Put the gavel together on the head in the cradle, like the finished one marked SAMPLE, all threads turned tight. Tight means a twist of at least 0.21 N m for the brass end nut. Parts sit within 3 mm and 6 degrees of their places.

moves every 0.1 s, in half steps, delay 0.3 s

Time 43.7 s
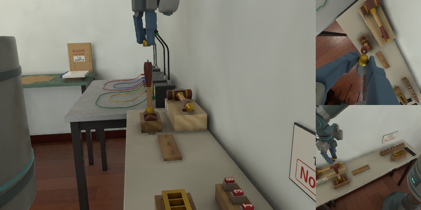C514 R493509492501600500572500430028e450398419

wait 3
R500498497
R502498496
hold
hold
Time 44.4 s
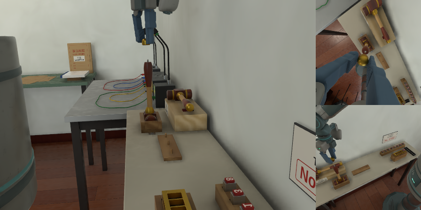C514 R492508493501600500573499432028e450398419

hold
R499512499
R501530499
R503546500501500501500
R501548501
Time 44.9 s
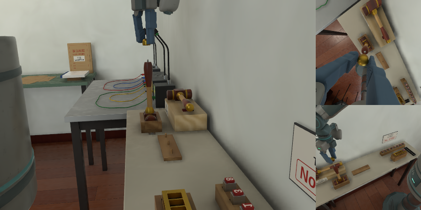C514 R493508493501600500573499432028e450398419

R500536500
R497522497
R497512497
R497510497
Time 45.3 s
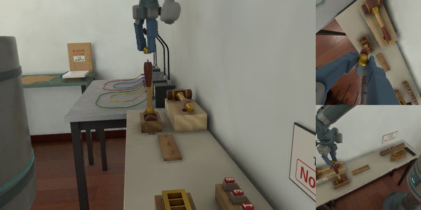C514 R494517493500600500573500432028e452403421

R499506499
hold
hold
hold
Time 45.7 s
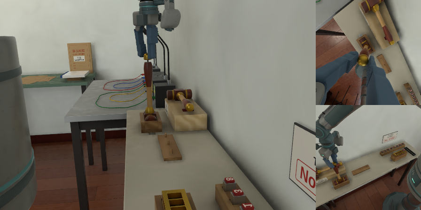C514 R493521493500600501573500432028e452405422

R494494494499550501500
R489494491499600501500
R485494490500624500500
R483494494500624500500
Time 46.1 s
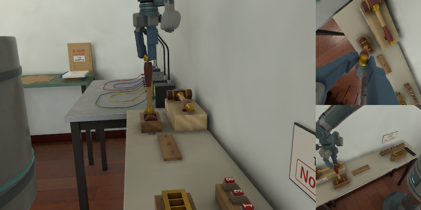C514 R493522493500600500573500432028e452405423

R484494498500624500500
R484494502500626500500
R487494505500626500500
R488494508500626500500
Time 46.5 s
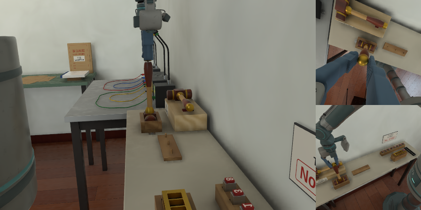C514 R491522492500600500504500400028e451404422

R490492510500624500500
R492494512500624500500
R496494512501624498500
R499496512501626498500
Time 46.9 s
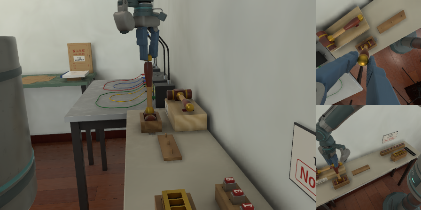C514 R488522493500600500424499435028e450404423

R502494512500626498500
R506494511500626498500
R510494509501624497500
R512494506500624497500
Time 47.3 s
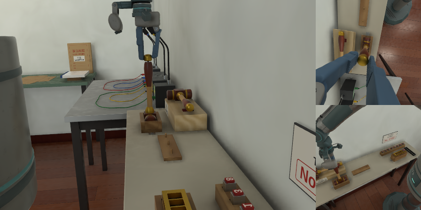C514 R487522496499600500402499518028e450406424

R513496503500626497500
R514496499499626497500
R514496495499626498500
R514494492498626498500
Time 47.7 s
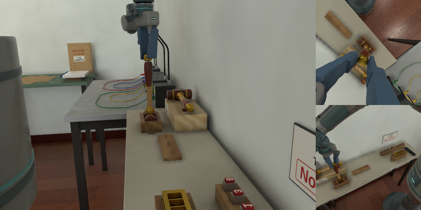C514 R489522499499600500452499588028e450408425

R512494490498624498500
R510494487497624499500
R507494485499626498500
R504494483498626499500
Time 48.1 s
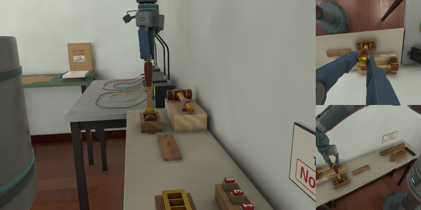C514 R492522499500600500540500592028e452409425

R502494483497626501500
R498494483498618501500
R496494488498576500500
R497494492500530500500
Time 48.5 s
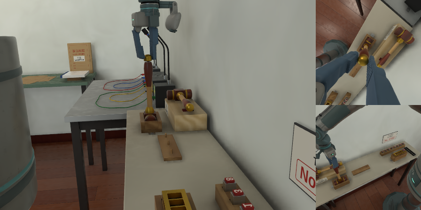C514 R494522497501600500596499527028e453408424

hold
hold
R497498499500500500510
R497498499500500500508
